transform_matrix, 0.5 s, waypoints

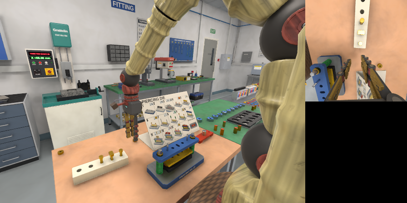R 512 131 145, -1 -1 -100, 99 13 -1, 35. Base. Camera -43 337 496, 83 -47 -29, -49 -87 1
matrix: -0.132 0.991 -0.007 0.512 0.991 0.132 -0.010 0.131 -0.009 -0.008 -1.000 0.145; gripper: 0.035
base: 0.000 0.000 0.000

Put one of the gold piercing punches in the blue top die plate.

matrix: -0.128 0.992 -0.001 0.526 0.992 0.128 -0.001 0.192 -0.001 -0.001 -1.000 0.119
base: 0.001 0.000 0.000
